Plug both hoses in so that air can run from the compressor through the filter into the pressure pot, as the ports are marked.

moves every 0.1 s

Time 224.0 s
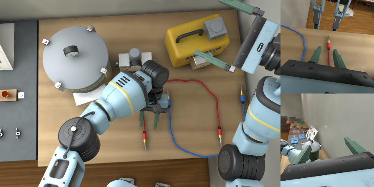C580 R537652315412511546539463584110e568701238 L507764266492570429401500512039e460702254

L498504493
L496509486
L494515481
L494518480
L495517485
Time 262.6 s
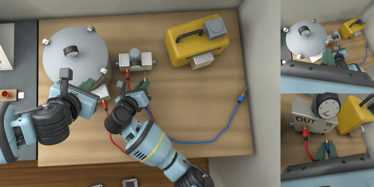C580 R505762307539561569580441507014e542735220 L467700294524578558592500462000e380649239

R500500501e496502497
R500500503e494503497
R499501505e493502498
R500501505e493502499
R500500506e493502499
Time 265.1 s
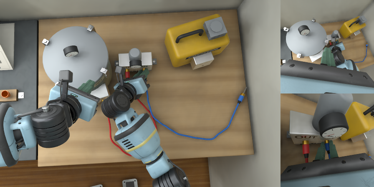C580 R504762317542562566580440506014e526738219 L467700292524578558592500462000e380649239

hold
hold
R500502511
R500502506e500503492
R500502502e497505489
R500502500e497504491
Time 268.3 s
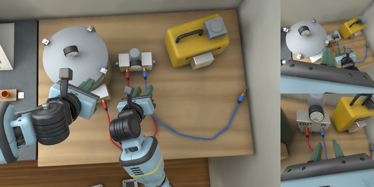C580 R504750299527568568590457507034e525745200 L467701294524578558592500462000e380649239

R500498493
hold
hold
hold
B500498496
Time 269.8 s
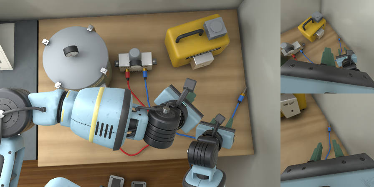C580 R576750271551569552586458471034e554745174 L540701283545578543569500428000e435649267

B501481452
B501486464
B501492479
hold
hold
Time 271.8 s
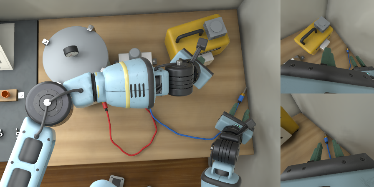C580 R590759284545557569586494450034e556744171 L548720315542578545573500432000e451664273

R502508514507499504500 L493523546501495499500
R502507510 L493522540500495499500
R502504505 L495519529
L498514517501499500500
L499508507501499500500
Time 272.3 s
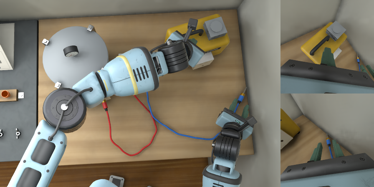C580 R591762288542555572587500450034e557744173 L545731334540578548577500436000e457673270

R500500500
hold
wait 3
L500499501
hold
hold
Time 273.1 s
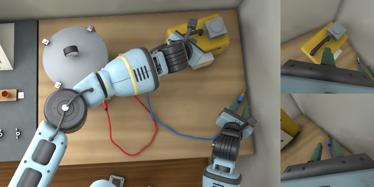C580 R591762288542555572587500450034e557744173 L545732335540578549578500437000e458674270

hold
R503505506
R507510512501501500500
R510515516 L500500500
R510519516
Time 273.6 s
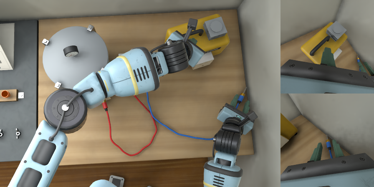C580 R594767294543554572586500449034e557743177 L545732335540578549578500437000e458674270

R507517511
R504513506
R502508503
R501505502
hold
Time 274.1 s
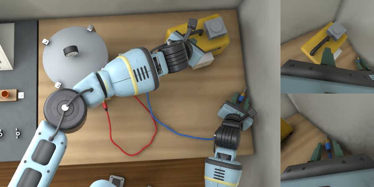C580 R596773297543554573586500449034e558741181 L545732335540578549578500437000e458673270

R500501500
R500501500500500500466
hold
R500500500
hold
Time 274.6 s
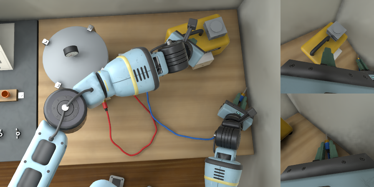C580 R596773297543554573586500449014e558741181 L545732335540578549578500437000e458673270

hold
hold
R498493500500499499500e504500499
R496486501499497497500e506500498
R490486503498493492500e506500497
R484490505498489488500
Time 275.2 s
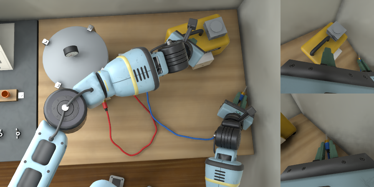C580 R594769297542553574589494454014e560741180 L545732335540578549578500437000e458673270

R479494507498485484500
R476498508497483481500 L500501500
R475499508497482479500 L500504500
R475498508497481479500 L500508500
R476496508497481480500 L500510500
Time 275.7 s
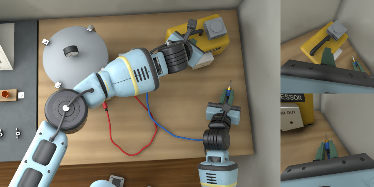C580 R582767301535544583591463480014e565741178 L545733335540578549578500437000e458674269

R478495507497482481500 L500510500
R480494506497484482500 L500509500e503501499
R481493505498486484500 L500508500
R483493504499487486500 L501505500
R486495503500489487500 L501506499
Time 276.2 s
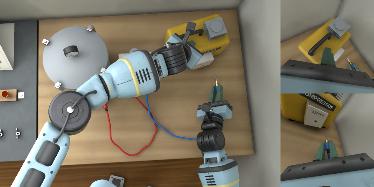C580 R570764304522537590573432510014e573739178 L545738335540578549578500437000e459676269

R488495504500490489500 L501505500
R489495506500492491500 L500505500
R490496508500494493500 L500504500
R492497509500496495500 L499503500
R495498506500497498500 L499502500
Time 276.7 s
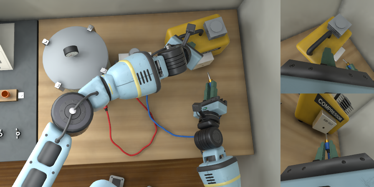C580 R564761307515534593559421519014e576737182 L545740335540578549578500437000e460678268

R498500502
hold
hold
R497500504
R494500508501500500500
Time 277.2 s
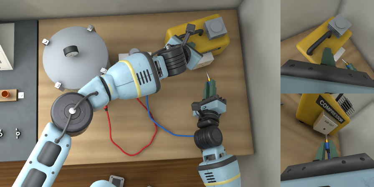C580 R564762308514534593558421520014e576736183 L545740335540577549578500437000e460678268

R493500510
R494501510
R496500509
R497499509 L500502500
R497500510 L500506500
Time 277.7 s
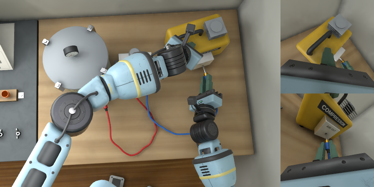C580 R561762313514533593558421519014e572735187 L545740335540577549578500437000e460678268

R496500511 L500510500
R496500512 L500515500
R495500513 L500520500
R495500515 L500521499
R494500517 L501521498
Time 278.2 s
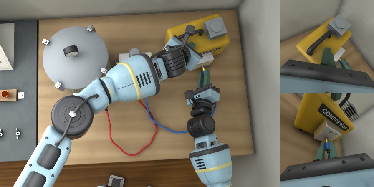C580 R559761318515533593558421518014e568733193 L545740335541576551578500437000e460678268

R494500518500499501500 L501521497
R493500520 L502521496
R494500519
R494500518
hold
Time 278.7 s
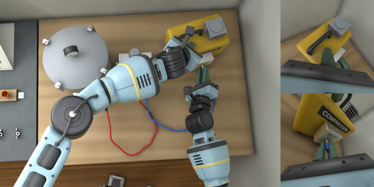C580 R558761321516533593558421518014e565732196 L545740335541575552578501437000e460679268

hold
hold
R496500510 L501515497
R498500504 L501509498
R499500500 L500505499
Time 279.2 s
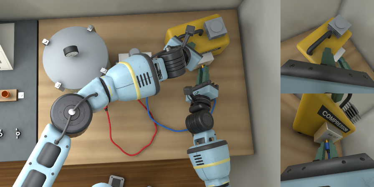C580 R558762321516533593559421518014e566733195 L545740335540576551578500437000e459678268

R500500497 L499502500
L499501501
hold
hold
hold
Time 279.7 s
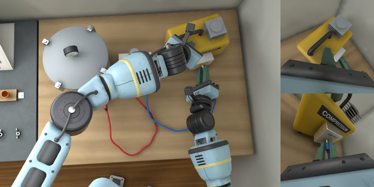C580 R559762321515533593559421519014e567733194 L545740335540578549578500437000e459678268

hold
hold
L500504497
hold
hold
hold
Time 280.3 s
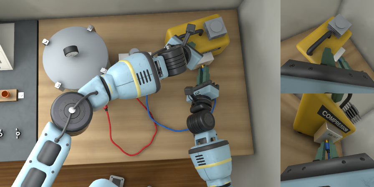C580 R559761321515534593559421519014e567733194 L545740335540577549578500437000e460678268

R499500498501500500520
L499502498
R497497492 L497497496
R497493485500501500500 L495491493
R496486474500504500500 L490483487
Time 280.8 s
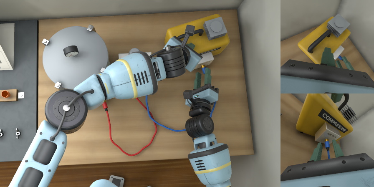C580 R557758316516533593559421518034e568735191 L543737332540578549578500437000e457676270

R498480465500508500500 L484479481
R500478459500511500500 L478477474e464477512
R501478460500511500500 L475477470
R501483469499507500500 L476479472
R501488480 L479481475
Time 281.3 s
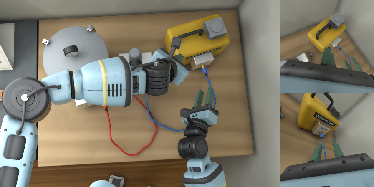C580 R557747297529533590561421509034e567741177 L531725318540577549578500437000e438665275

R501495491500501500500 L485485481
R500500497 L491490488
L496496494
hold
L500501500
hold
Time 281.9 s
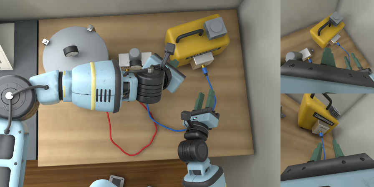C580 R557747295530533589561421509034e568741175 L528721313540578549578500437000e431662275

hold
hold
L500500501
L500500502
hold
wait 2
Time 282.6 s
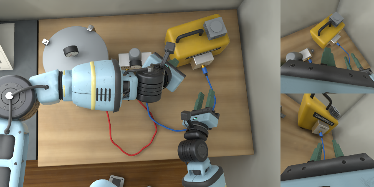C580 R557747295530533589561421509034e568741175 L528721314540578549578500437000e432662275

L497494496500500500540
L494490491
L490493484
L487501477
L487503477
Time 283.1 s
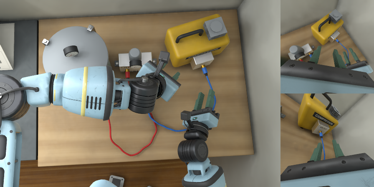C580 R557747295530533590561422509034e568741175 L523719306540578549578500437040e427660275

L489501482
L494500490
hold
hold
hold
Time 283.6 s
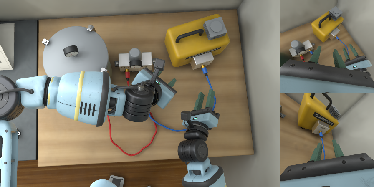C580 R557747295530533589561421509034e568741175 L521719302540578549578500437040e424660275

hold
hold
hold
hold
hold
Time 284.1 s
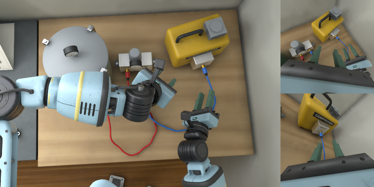C580 R557747295530533589561421509034e568741175 L521719302540578549578500437040e424660275

done
